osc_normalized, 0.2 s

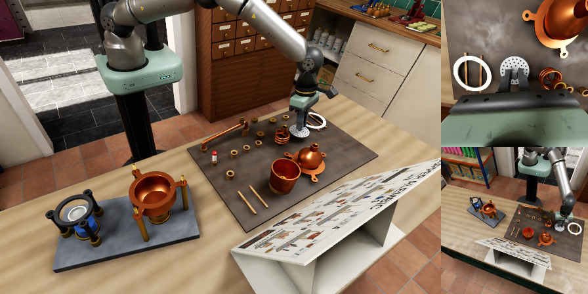R 629 424 62, 17 4 -99, 26 -96 0, 15. Base. Camera 1053 -181 588, -61 39 -69, 51 86 4

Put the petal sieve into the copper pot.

[0.001, -0.015, 0.230, 0.000, 0.000, 0.000, 1.00, 0.000, 0.000, 0.000]
